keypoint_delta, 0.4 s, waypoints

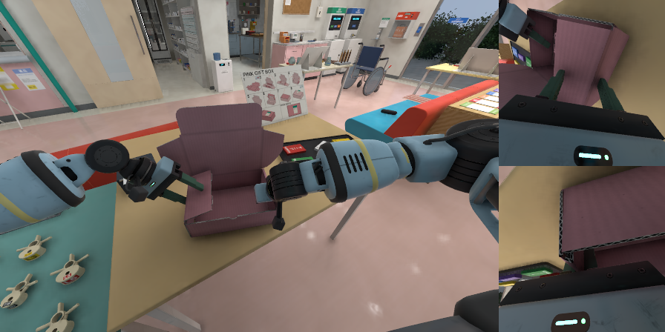R 63 438 346, -9 86 50, -98 0 -19, 8. L -168 376 308, 65 75 12, -74 66 -14, 63. Base. Head -9 41. Camera 1252, 0 66 75, 100 0 0

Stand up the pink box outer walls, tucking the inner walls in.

R498500499492500500508499503 L540491506432516488450561492 B500500500
